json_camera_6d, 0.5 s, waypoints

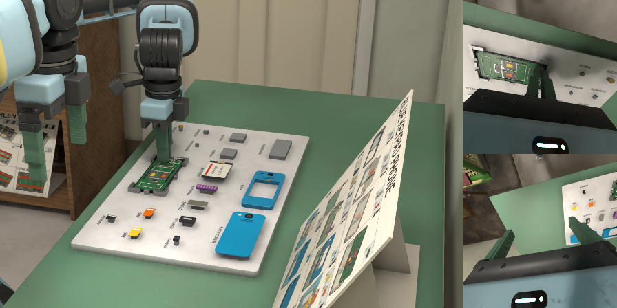R -228 -1 1023, -1 90 44, 25 -42 87, 110. L -126 -1 1449, -1 90 44, 25 -42 87, 6. Base. Camera 1468, 1 -90 -44
{"right": {"position": [-0.228, -0.001, 1.023], "rotation": [-0.968, -0.121, 0.218, 0.249, -0.421, 0.872], "gripper": 0.110}, "left": {"position": [-0.126, -0.001, 1.449], "rotation": [-0.968, -0.123, 0.219, 0.251, -0.424, 0.870], "gripper": 0.006}, "base": [0.000, 0.000, 0.000]}

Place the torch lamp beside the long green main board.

{"right": {"position": [-0.228, -0.001, 1.023], "rotation": [-0.968, -0.121, 0.218, 0.249, -0.421, 0.872], "gripper": 0.110}, "left": {"position": [-0.126, -0.001, 1.450], "rotation": [-0.968, -0.123, 0.220, 0.251, -0.424, 0.870], "gripper": 0.009}, "base": [0.000, 0.000, 0.000]}
